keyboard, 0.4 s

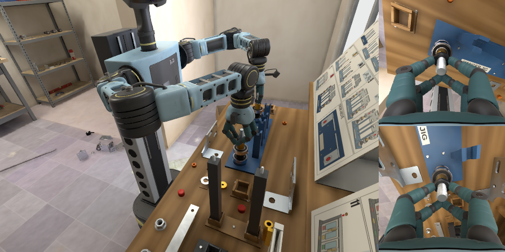R 126 419 531, 0 100 0, 80 0 -60, 21, tips 18 -18 130, 19 19 131, -19 5 125, -19 -5 126. L 254 419 816, 0 100 1, -14 1 -99, 21, tips 18 18 130, 19 -19 131, -19 -5 126, -19 6 125. Base. Camera 543, -5 55 83, 100 10 0

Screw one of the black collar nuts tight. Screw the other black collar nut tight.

R> a4 w14 e45 x15 thumb 0 -5 4 index 0 7 6 middle 0 7 5 ring 0 -7 5 L> d10 w11 e45 x15 thumb 0 5 3 index 0 -8 6 middle 0 -8 6 ring 0 8 6
